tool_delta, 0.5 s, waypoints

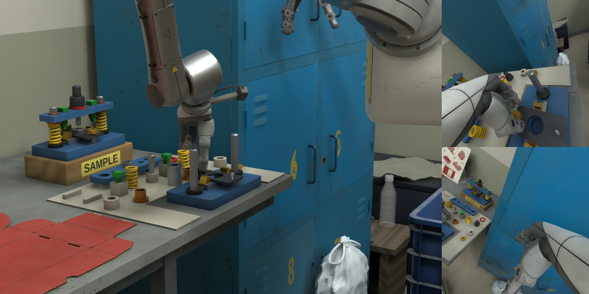R 210 155 1773, 8 99 -14, -84 14 52, 104, tips 9 -10 133, 25 112 135, 7 113 135, -11 113 131. L -43 411 1486, 3 100 0, 19 0 -98, 33, tips 14 -26 134, 25 -75 135, 7 -75 135, -11 -44 71. Camera 466, 0 25 97, 100 1 0

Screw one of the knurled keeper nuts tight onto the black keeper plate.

R503500499500500500500 L491504501503497375499t500499500i500500500r500500499
